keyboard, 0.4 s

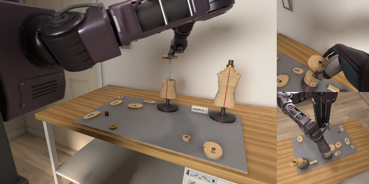R 152 84 807, -34 93 16, 44 0 90, 33, tips 13 7 105, 12 68 105, 5 38 53, -9 35 47, -18 35 43. Base. Camera 360, 0 31 95, 100 1 0

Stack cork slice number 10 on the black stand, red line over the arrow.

> f27 x15
